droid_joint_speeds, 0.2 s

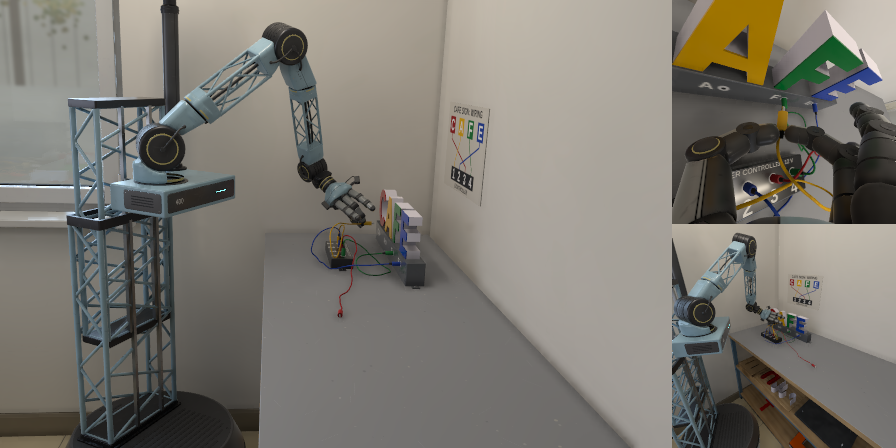R joints -46 46 18 118 79 -62 23, 548 456 132, 81 -13 -58, 28 -78 56, 6, tips 0 -18 158, 30 95 176, 0 11 161, -30 103 173. Torso joints 631. Base. Camera 1334 -1477 630, -41 88 -24, 90 43 4

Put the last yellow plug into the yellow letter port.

[-0.08, 0.27, -0.04, -0.18, -0.44, 0.14, -0.15, 1.00, 0.000, 0.000, 0.000, 0.000, 0.000, 0.000, 0.000, 0.000, 0.000, 0.000, 0.000, 0.000, 0.000, 0.000, 0.000, 0.00]
